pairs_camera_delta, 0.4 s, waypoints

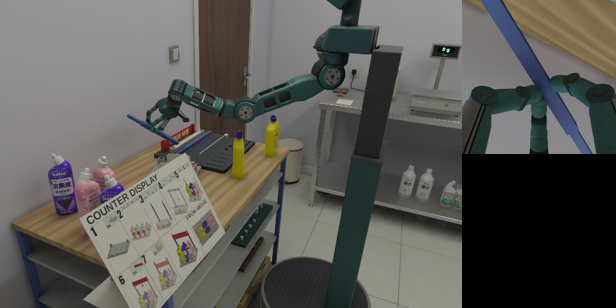R -335 -123 1466, -70 58 41, -34 24 -91, 7, tips 0 -6 146, 20 11 153, -7 4 148. Base. Camera 718, 2 -91 -41

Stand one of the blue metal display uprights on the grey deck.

position x=-28 y=+1 z=-122 rotation rx=-11.8 ry=-2.7 rz=+23.3 grip=+13 thumb thumb_x=+0 thumb_y=+15 thumb_z=-11 index index_x=-40 index_y=-23 index_z=-31 middle middle_x=+26 middle_y=-15 middle_z=-24 | base forward=+0 left=+0 turn_left=+0.0
